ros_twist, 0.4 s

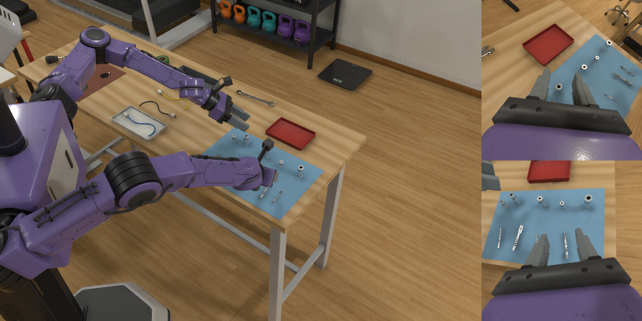R 636 123 82, 35 62 -70, 86 -51 -3, 52. L 603 354 95, 77 -13 -63, -16 -99 0, 44. Camera 490 -774 1030, 6 71 -70, 99 -11 -3

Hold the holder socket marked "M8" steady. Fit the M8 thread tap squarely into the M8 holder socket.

right_twist: {linear: {x: 0.002, y: 0.003, z: -0.018}, angular: {x: -0.03, y: 0.01, z: -0.03}}
right_gripper: {position: 0.052}
left_twist: {linear: {x: 0.003, y: 0.000, z: -0.021}, angular: {x: 0.01, y: 0.03, z: 0.00}}
left_gripper: {position: 0.044}
